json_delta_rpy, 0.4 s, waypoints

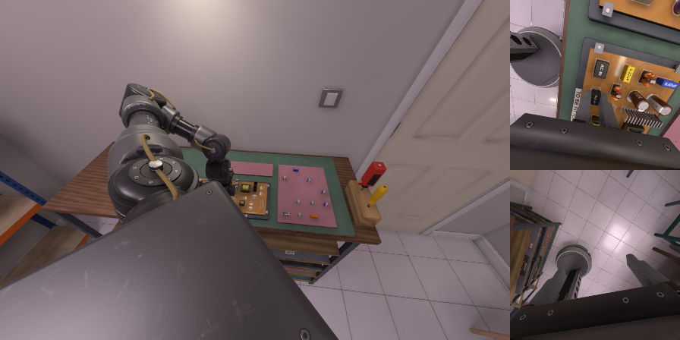R 451 -444 385, 0 0 -100, 0 -100 0, 110. L 236 464 55, 0 0 -100, 67 74 0, 15. Base. Head 54 47. Camera 97 65 688, 40 56 -73, 81 -59 0

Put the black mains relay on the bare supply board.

{"right": {"position": {"x": 0.2, "y": 0.1, "z": 0.0}}, "left": {"position": {"x": -0.3, "y": 0.5, "z": -9.9}, "grip": 0.00}, "head": {"pan": -0.2, "tilt": 0.0}}
